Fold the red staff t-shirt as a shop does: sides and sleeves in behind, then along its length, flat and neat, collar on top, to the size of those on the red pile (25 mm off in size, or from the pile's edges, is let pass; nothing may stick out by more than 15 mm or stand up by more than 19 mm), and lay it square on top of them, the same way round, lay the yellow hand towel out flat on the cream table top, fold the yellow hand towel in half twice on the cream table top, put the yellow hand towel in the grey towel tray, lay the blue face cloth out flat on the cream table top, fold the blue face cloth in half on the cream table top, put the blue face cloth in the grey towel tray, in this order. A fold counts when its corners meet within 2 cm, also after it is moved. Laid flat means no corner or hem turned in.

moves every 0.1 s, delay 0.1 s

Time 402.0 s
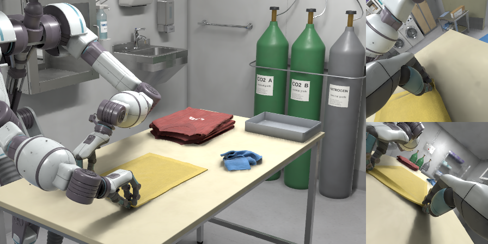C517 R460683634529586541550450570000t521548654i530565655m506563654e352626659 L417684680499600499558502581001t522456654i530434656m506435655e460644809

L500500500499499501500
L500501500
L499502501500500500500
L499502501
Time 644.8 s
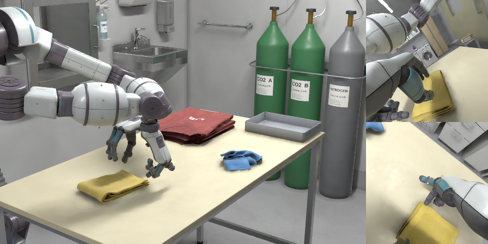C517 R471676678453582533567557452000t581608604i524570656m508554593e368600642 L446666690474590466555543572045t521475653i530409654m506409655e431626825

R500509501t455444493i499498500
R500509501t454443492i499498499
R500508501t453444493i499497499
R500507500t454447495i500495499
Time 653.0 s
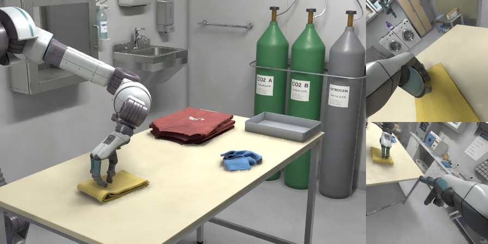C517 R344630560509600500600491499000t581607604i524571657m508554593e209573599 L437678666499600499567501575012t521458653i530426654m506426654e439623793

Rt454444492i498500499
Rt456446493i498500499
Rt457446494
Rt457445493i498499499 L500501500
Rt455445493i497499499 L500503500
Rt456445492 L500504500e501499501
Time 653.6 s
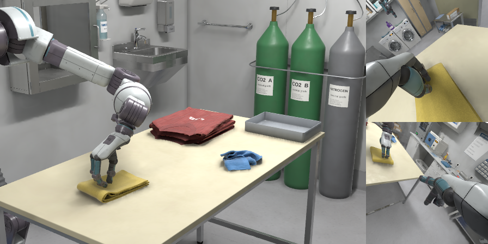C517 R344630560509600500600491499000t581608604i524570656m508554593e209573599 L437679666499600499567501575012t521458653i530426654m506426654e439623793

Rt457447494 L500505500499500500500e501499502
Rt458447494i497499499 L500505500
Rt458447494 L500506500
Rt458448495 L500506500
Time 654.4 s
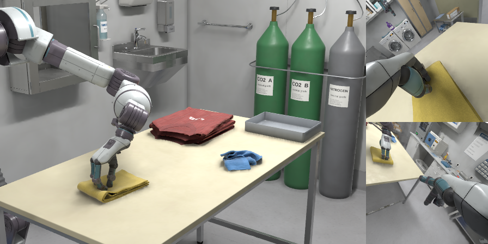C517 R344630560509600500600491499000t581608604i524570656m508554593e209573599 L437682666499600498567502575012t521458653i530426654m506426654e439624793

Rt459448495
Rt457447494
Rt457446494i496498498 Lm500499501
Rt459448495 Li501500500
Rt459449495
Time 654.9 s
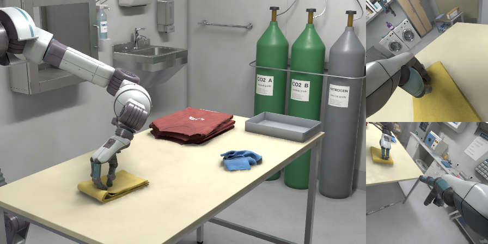C517 R344630560509600500600491499000t581608604i524569656m508554593e209573599 L437682666499600499567502575012t521458653i530426655m506426655e439624793

Rt459449496i495498498 L499501499t501501500
Rt457447494 L497501497
Rt457447494 L496501495
Rt459448495i496498498 L494501493500499500500i500499499
Rt459448495i496498498 L493500491
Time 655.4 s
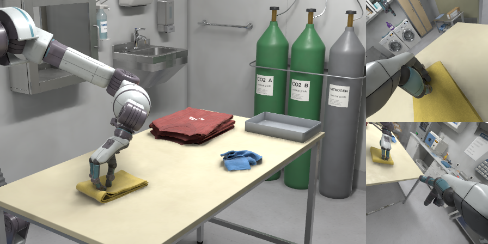C517 R344630560509600500600491499000t581608604i524569656m508554593e209573599 L436682664499600499566502575012t522459653i530427655m506426655e439624792

Rt458447494 L491501490t500499500i499498500
Rt457447494i496498498 L491501488500499500500
Rt457447494 L490501487
Rt459448495 L489500485m501499500
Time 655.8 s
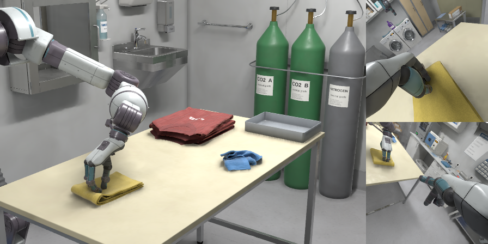C517 R344630560508600500600492499000t581608604i524568656m508554593e209573599 L432682660499600499565501576012t522459653i530426654m506426655e439625789

Rt459448495 L488501484500499501500
Rt459449495 L487501483m500499500
Rt457447494 L486501483500499500500t500499500e499500487
Rt457447494i495497498 L486500482499498499500
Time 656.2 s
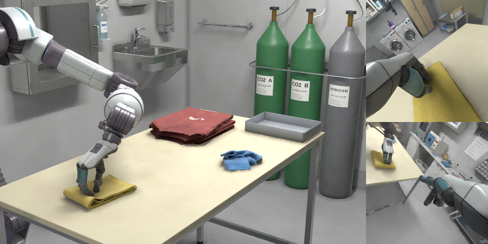C517 R344630560508600500600492499000t581608603i524568656m508554593e209573599 L427682653498600499564502576012t522459653i529426654m506426654e438627783

Rt459449496 L486500482499498500500
Rt459449495i496498498 L486501482i501500501
Rt458448494 L485501481500499500500
Rt458448494i496499498 L485501481
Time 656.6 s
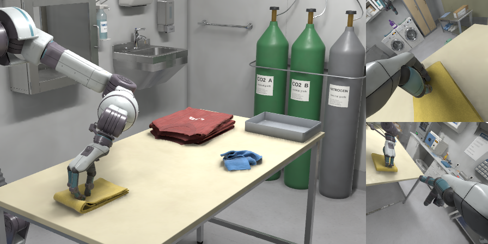C517 R344630560508600500600492499000t581608603i524568656m508554593e209573599 L421682645499600498563502578012t522458653i530426655m506426654e437627776

Rt456446493i497499499 L486501481500499500500
Rt456446493 L486501481500498500500
Rt458448495i496499498 L485501482t499500500e497500484
Rt458448495 L486500483499499500500i499499500e498499485
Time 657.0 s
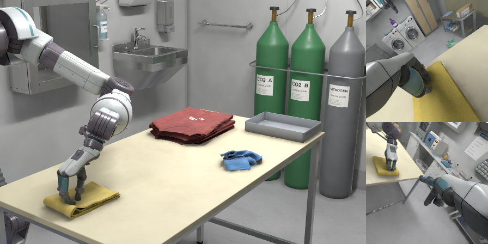C517 R344630560508600500600492499000t581608603i524568656m508554593e209573599 L415682637499600499561502579012t522458653i530426655m506426654e435628769

Rt459448495 L487500483499499500500
Rt457447494i496498498 L488501484500499500500
Rt457447494 L489501485500499500500i500499500
Rt458448495i496499498 L489501486500499500500
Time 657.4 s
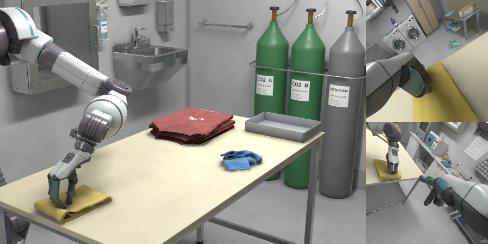C517 R344630560508600500600492499000t581608603i524568656m508554593e209574599 L409682629499600499560502580012t521458653i529426655m506426654e433628760

Rt458448495 L490501487t500499500
Rt458447494i497499499 L491500488499499500500m499500500
Rt456445493i497500499 L493501491t501499499
Rt456445493i497499499 L494501493500499500500
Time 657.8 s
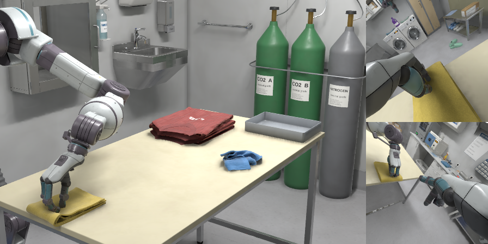C517 R344630560508600500600492499000t581608603i524568656m508554593e209574599 L405682624499600498559502581012t521458653i530426655m505426654e432629756

Rt458447494 L495501494
Rt458447494 L497500496t501500500
Rt458448495 L499501498m501500501
Rt458448495i496499498 L500501499
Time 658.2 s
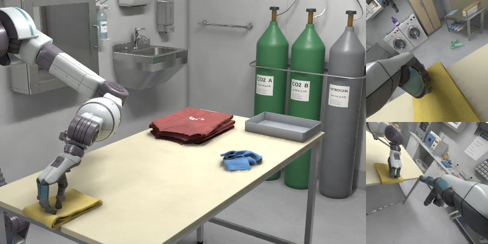C517 R344630560509600500600491499000t581608603i524568656m508554593e209574599 L403682622499600499558502581012t522458653i530426655m505426654e431629754

Rt456446493 Li501499500
Rt458448495i496498498 Lm500499500
Rt458448495i496499498 Lt500500501
Rt458448494i497499499 L500499500
Rt458447494 L500495500m500499500
Rt456446493 L500491500
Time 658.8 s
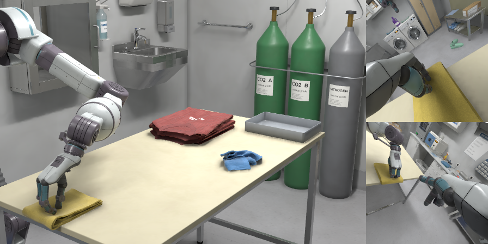C517 R344630560509600500600491499000t581608603i524568656m508554593e209574599 L403681622499600498558502581012t522458654i530425654m506426655e431629754

Rt456446493 L500487500i499500500
Rt458448495 L500485500e504491499
Rt458448495i496499498 L500487499m500501500e504491499
Rt458448494 L500492499
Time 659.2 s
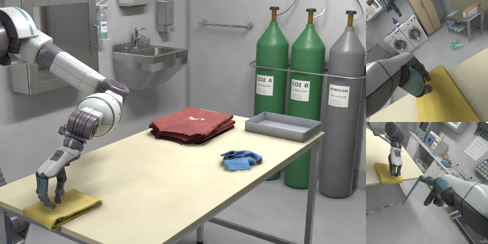C517 R344630560509600500600491499000t581608603i524568656m508554593e209573599 L403676622499600498558502581013t522458654i530425655m506425655e432627754

Rt457447494 L500498500
Rt457447494i496498498 L500499500
Rt459448495
Rt458448495
Rt458448494i496499499 Lt500502500i500498500m500497500
Rt456446493i497499499 L498499498502500498500t500506500i500495500m500494500
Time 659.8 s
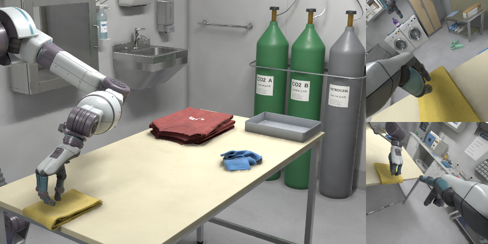C517 R344630560509600500600491499000t581608603i524568656m508554593e209573599 L403674622499600498558502581012t522458654i529425655m506426655e433626753

Rt456446493 L497498496504500497500t500509499i500492500m500491500
Rt458448494 L496497494504500497500t500511499i500490500m500490500
Rt458448494i496499498 L496498494504500497500t500511500i500489500m500489500
Rt458448495 L496498495504500497500t500511500i500489500m500489500
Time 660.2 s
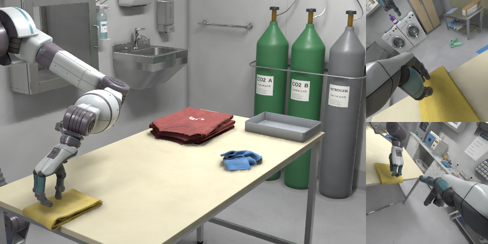C517 R344630560509600500600491499000t581608603i524568656m508554593e209573599 L402674621502600503558497581029t522467653i530417654m506417655e432623750

Rt458448495 L497498496504500497500t500511500i500489500m500489500
Rt457446493i496498498 L496498495504500497500t500511500i500489500m500489500
Rt458448495i496499498 L496498495505500497500t500508500m500493500
Rt458447494i497499499 L496498495505500497500
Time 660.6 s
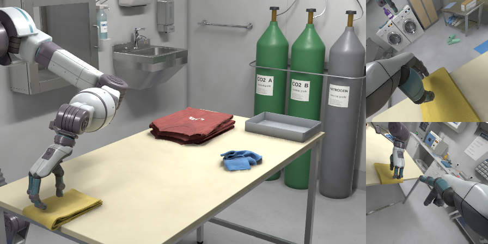C517 R344630560508600500600492499000t581608603i524568656m508554593e209573599 L401673619506599509558489581058t521481653i530403655m506402655e431620744

Rt458447494 L496498494504500497500
Rt458448494 L496498494504500496500
Rt456446493 L496498495504500496500
Rt456446493 L496498495504500497500
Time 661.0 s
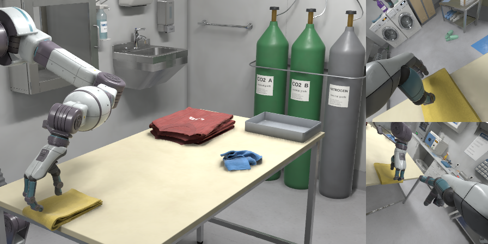C517 R344630560508600500600492499000t581608603i524568656m508554593e209573599 L399672617511598516557481580065t521485653i530399654m506399655e430617737

Rt458448495i496499498 L497498495505500497500
Rt458448495 L496498495505500497500
Rt459448494i496498498 L496498495504500496500
Rt456446493i496499498 L496498495504500496500
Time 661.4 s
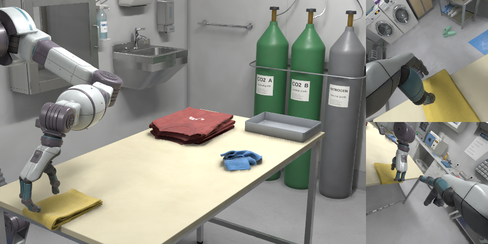C517 R344630560508600500600492499000t581608603i524568656m508554593e209573599 L398671615515596523556473578065t521485653i530399654m506399655e428613731

Rt457446493 L496498495505500497500
Rt458447494 L496499495505500497500
Rt458448494i497499499 L495499494505500496500
Rt458447494i497500499 L496498494505500496500
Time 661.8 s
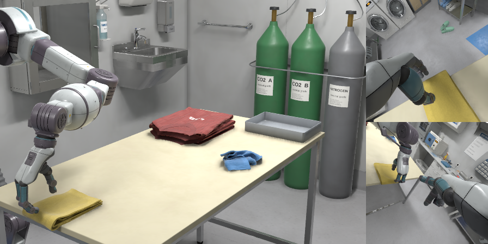C517 R344630560508600500600492499000t581608603i524568656m508554593e209573599 L396670613520593529554464576065t521485653i530399654m506399655e425610725

Rt456446493i497499499 L496498495505501496500
Rt456446493 L496499495504500496500
Rt458447494 L496499495505500496500e491490484
Rt458447494 L496499494505500496500e490489483
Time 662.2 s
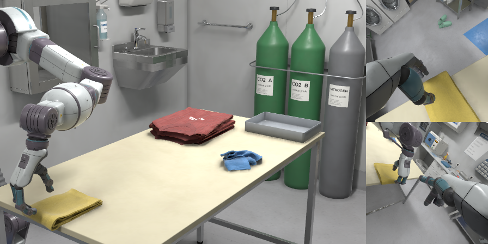C517 R344630560508600500600492499000t581608603i524568656m508554593e209573599 L395670611526589537552455573065t521485653i530399654m506399655e420606716

Rt458448495i496499498 L496499494505500496500
Rt458448495 L496500494506500496500
Rt457446493i496498498 L496500495506500495500
Rt458448495i496499498 L495500494506500495500
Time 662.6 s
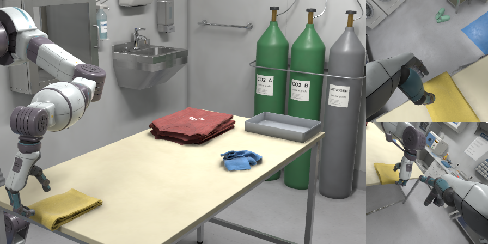C517 R344630560508600500600492499000t581608603i524568656m508554593e209573599 L394669609531585543549447569065t521485653i530399654m506399655e416603710

Rt458447494i497499499 L496501494507500495500
Rt458447494 L496502494507500495500
Rt458448494 L496503494507501495500
Rt456446493 L496504495507501494500
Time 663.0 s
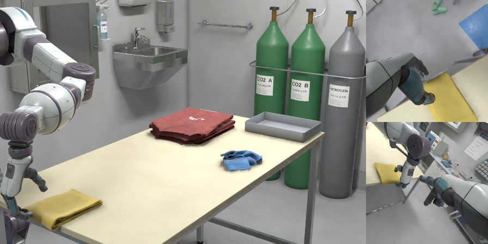C517 R344630560508600500600492499000t581608603i524568656m508554593e209573599 L392669607536577552545437563065t521485653i530399654m506399655e409601702

Rt456446493 L496504495507500494500
Rt458448495i496499498 L496504495506500495500
Rt458448495 L497504495506500496500
Rt459448494 L497506496505500496500
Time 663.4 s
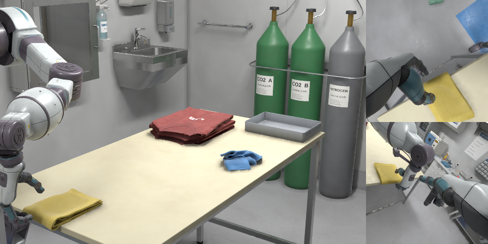C517 R344630560508600500600492499000t581608603i524568656m508554593e209573599 L391671605542568559540427556065t521485653i530399654m506399655e399599694

Rt456446493 L497506497505500496500
Rt457446493 L498506497505501496500
Rt458447494i497499499 L498506497505501496500
Rt458448494 L498506497504500496500
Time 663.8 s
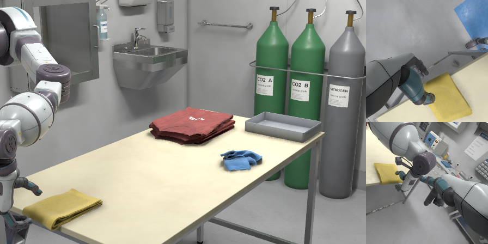C517 R344630560508600500600492499000t581608603i524568656m508554593e209573599 L390673604546561565536421549065t521485653i530399654m506399655e390599688

Rt458448494 L498506498503500497500
Rt456446493 L499505499503501498500e485508494
Rt457446493 L499504500502500498500e487513497
Rt458448495i496499498 L500503500e493510500
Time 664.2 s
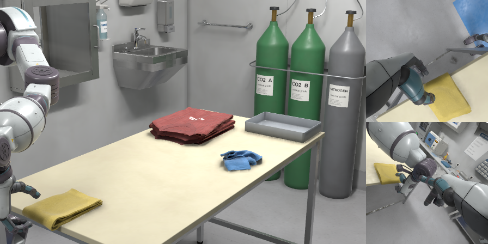C517 R344630560508600500600492499000t581608603i524568656m508554593e209573599 L389675603549555568532416544065t521485653i530399654m506399655e382601684

Rt459448494
Rt458448495i496498498
Rt458448495
Rt456446493i496499498
Rt458447494i497499499 L501502502
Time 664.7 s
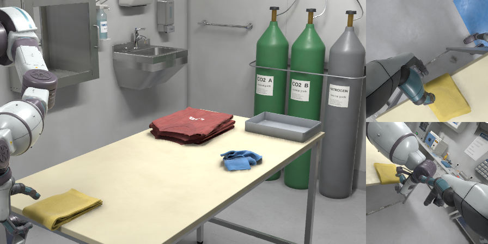C517 R344630560509600500600491499000t581608603i524568656m508554593e209573599 L389676603549554569531416544065t521485653i530399654m506399655e380604684

Rt458447494 L502504503499501501500
Rt458448494 L502505503
Rt458448495 L502504503
Rt456446493i496499498 L502504503
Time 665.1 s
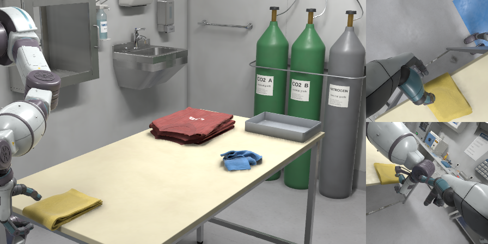C517 R344630560509600500600491499000t581608603i524568656m508554593e209573599 L390677604549555568532416545065t521485653i530399654m506399655e382605685

Rt457446493 L502504503499500501500
Rt458448494 L502505503
Rt458447494i497499499 L502505503
Rt457447493i497500499 L503504503
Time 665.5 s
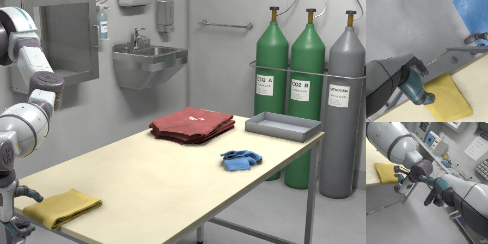C517 R344630560509600500600491499000t581608603i524568656m508554593e209573599 L391679605549556567533417545065t521485653i530399654m506399655e385606687

Rt456446493i497499499 L503504503499500501500
Rt456446493 L502504503
Rt458447494 L502504503
Rt458448495 L502504503
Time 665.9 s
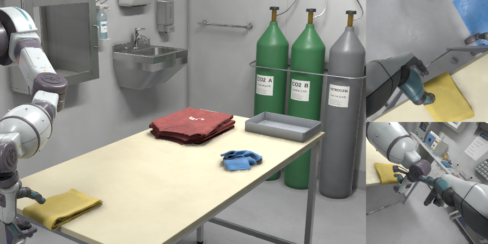C517 R344630560509600500600491499000t581608603i524568656m508554593e209573599 L392681607548557566534418546065t521485653i530399654m506399655e387607689

Rt458448495i496499498 L502505503
Rt457446494 L502505502
Rt457446493i496498498 L502505502
Rt458448494i496499498 L502505503
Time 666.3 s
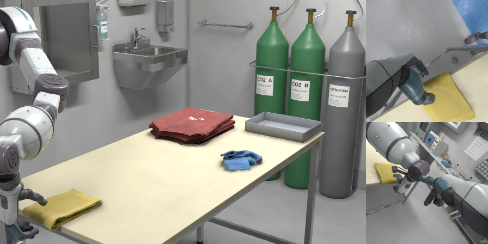C517 R344630560509600500600491499000t581608603i524568656m508554593e209573599 L393683608548557567534418546065t521485653i530399654m506399655e388609690

Rt458447494i497499499 L502505503
Rt458447494 L502504503
Rt457447495 L502504504
Rt456446493 L503503504
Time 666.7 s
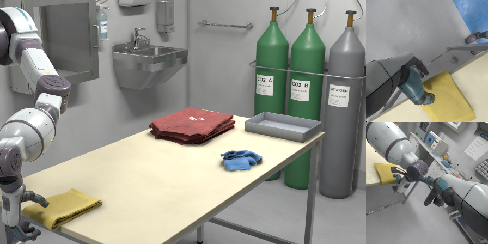C517 R344630560509600500600491499000t581608603i524568656m508554593e209573599 L394685609548557567534418546065t521485653i530399654m506399655e389610691

Rt458448494 L503501504
Rt458448495i496499498 L503500504
Rt458448495 L503500505
Rt459448495 L504500505
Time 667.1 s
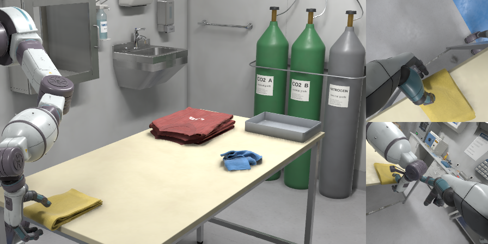C517 R344630560509600500600491499000t581608603i524568656m508554593e209573599 L395686611548557566534418546065t521485653i530399654m506399655e392611693

Rt456446493 L504499504
Rt456446493i497499499 L503499504
Rt457447494 L503500505
Rt457447494i497500499 L504500505
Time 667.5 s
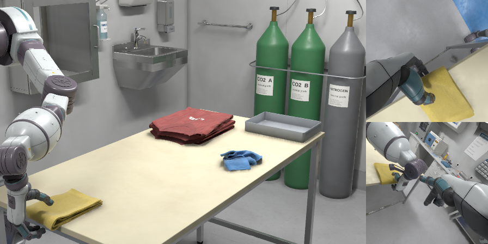C517 R344630560509600500600491499000t581608603i524568656m508554593e209573599 L396685613548557566534418546065t521485653i530399654m506399655e394611695

Rt458447493 L504499505
Rt456446493i497499499 L503499504
Rt456446493 L503500504e507497503
Rt458447494 L502500503e505497502
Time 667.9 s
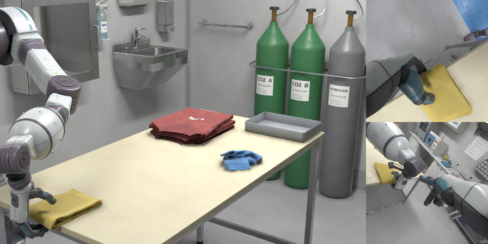C517 R344630560509600500600491499000t581608603i524568656m508554593e209573599 L398685615548557566534418546065t521485653i530399654m506399655e397612697

Rt458448495i496499498
Rt458448495
Rt457447494
Rt456446493 L500500500t500498500m500501500
Rt458447494i497499499 L500500500t500495500i500504500m500504500
Rt458447493 L499500499t500494500i500505500m500505500
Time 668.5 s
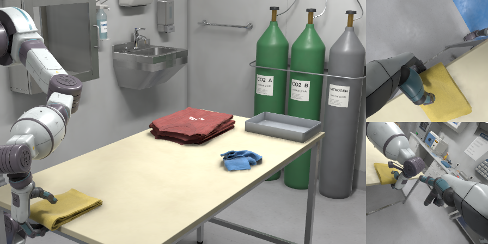C517 R344630560509600500600491499000t581608603i524568656m508554593e209573599 L398685615548557566534418546065t521485653i530399654m506399655e398611697

Rt458447494 Li500505500m500505500
Rt458448495 L499501498t500496500i500505500m500505500
Rt456446493 L499501498t500497500i500505500m500505500
Rt458448494i496499498 L498501498t500497500i500505500m500505500
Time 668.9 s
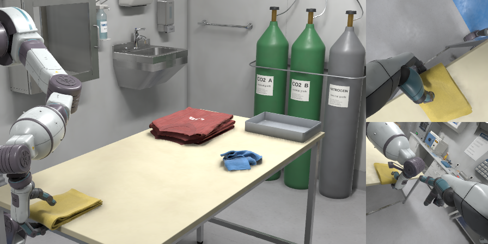C517 R344630560509600500600491499000t581608603i524568656m508554593e209573599 L398685615548557567534418546053t522479653i530405655m506405655e398611697

Rt458448495 Lt500497500i500505500m500505500
Rt458448495 L499501498t500496500i500505500m500505500
Rt458448495 L499501498t500496500i500505500m500505500
Rt456446493i497499499 L498501498t500496500i500505500m500505500
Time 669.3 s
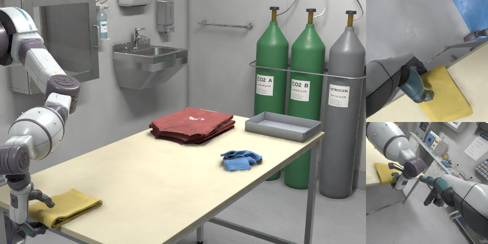C517 R344630560509600500600491499000t581608603i524568656m508554593e209573599 L397686614548557567534418546043t522475653i529412655m506412655e396611696

Rt456445493 Lt500496500i500505500m500505500
Rt457447494i497500499 L499500498t500496500i500505500m500505500
Rt457447494 L499500498t499496500i500505500m500505500
Rt458447493i497499499 L498501498t499496500i500505500m500506500
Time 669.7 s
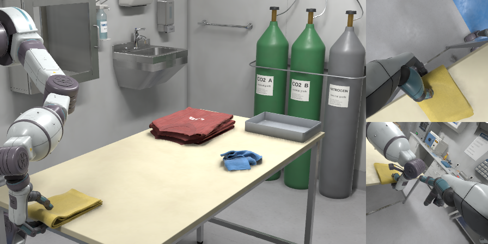C517 R344630560509600500600491499000t581608603i524568656m508554593e209573599 L397686613548557567534418546032t522470653i529418655m506418655e395611695

Rt456446493 L498501498t500495500i500505500m500506500
Rt456446493 L498501498t500495500i500505500m500506500
Rt458448494 L499500498t500495500i500505500m500506500
Rt458448495i496499498 L499501498t500495500i500506500m500506500
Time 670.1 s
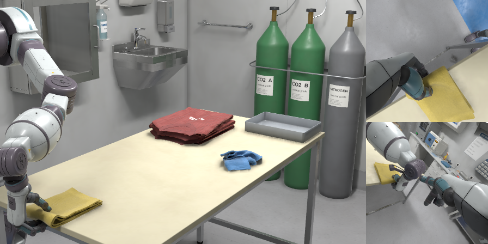C517 R344630560509600500600491499000t581608603i524568656m508554593e209573599 L396686613548557567534418546020t521465653i529424655m506425655e394611694

Rt459448495 Lt500494500i500506500m500506500
Rt457447494i496498498 Lt500493499i500506499m500506499
Rt457446493i496499498 Lt500492499i500507499m500507499
Rt458447494i497499499 Lt500497499i500507499m500507499
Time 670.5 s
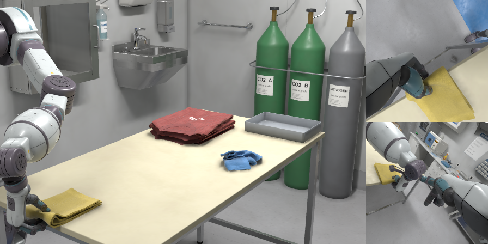C517 R344630560509600500600491499000t581608603i524568656m508554593e209573599 L396686612548557567534418546012t521463654i529430655m506431655e393611694

Rt458447494 Lm500507499
Rt458447494 Li500507499
Rt458448495 Lt500493499m500502499
Rt456446493 Lt501486497i500505498m500504498
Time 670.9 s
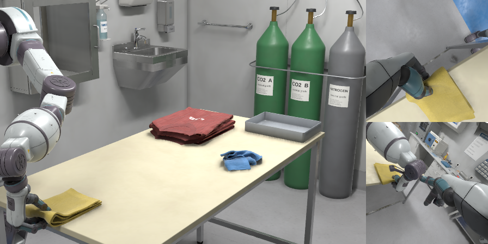C517 R344630560509600500600491499000t581608603i524568656m508554593e209573599 L396686612548557567534418546010t521466654i530434655m506436656e393611694

Rt458448495i496499498 Lt502479495i500509496m501506497
Rt458448495 Lt502475493i499511495m501508496
Rt458448495
Rt458448494i497499499
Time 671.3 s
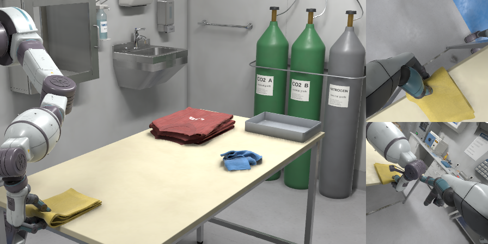C517 R344630560509600500600491499000t581608603i524568656m508554593e209573599 L396686612548557567534418546007t520463654i529436655m506436655e393611694

Rt456445493
Rt456446493
Rt458447494
Rt458448494
Rt458447494
Rt456446494i496499498 L500498500
Rt457446494 L500496500499500500500
Rt458447494 L501493501
Rt458448494i497499499 L502490502498499501500
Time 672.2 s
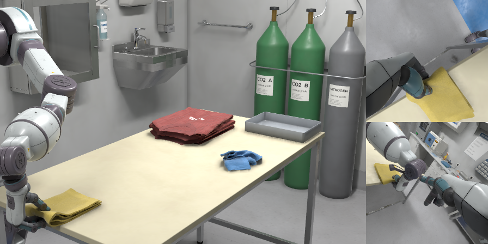C517 R344630560509600500600491499000t581608603i524568656m508554593e209573599 L396685612548558566534418547007t520463654i529436655m506436655e394611694

Rt458447494 L501487502497499502500
Rt456446493 L502484502497500503500
Rt456446493 L503483503497500503500
Rt458447494 L502482503497499502500
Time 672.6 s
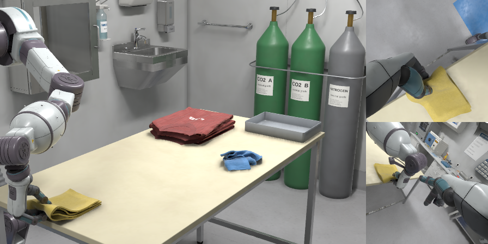C517 R344630560509600500600491499000t581608603i524568656m508554593e209573599 L396679613546562564536421550007t520463654i529435655m506436655e400609697

Rt458448494 L503481504496499502500e518488510
Rt458448495i496499498 L504479505496500503500e522481512
Rt458448495 L506478507495500505500e525483516
Rt457446493i496498498 L506476509493500506500e527490521
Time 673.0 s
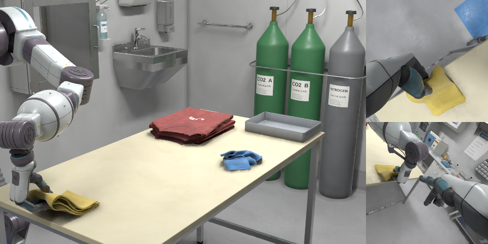C517 R344630560509600500600491499000t581608603i524568656m508554593e209573599 L398671615544567559539426555007t520463654i529435655m506436655e408604702

Rt458448495i496499498 L507473510492499506500e527493525
Rt458447494i497499499 L508472511492499506500e526495526
Rt458447494 L509473512492500507500e525495527
Rt458448494 L509474513493500507500e523497527
